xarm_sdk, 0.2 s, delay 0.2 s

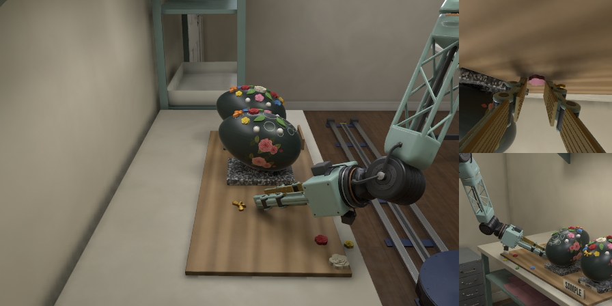R 903 370 900, 68 -57 -47, 64 77 0, 33. Base. Camera 965 1257 1446, 4 -90 -43, -100 -4 -1
arm.set_servo_cartesian([903.3, 369.9, 900.1, -179.9, 62.0, 140.1])
arm.set_gripper_position(161)
base.move(0.0, 0.0, 0.0)

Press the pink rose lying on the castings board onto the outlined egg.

arm.set_servo_cartesian([901.8, 371.4, 904.5, -180.1, 62.0, 140.2])
arm.set_gripper_position(106)
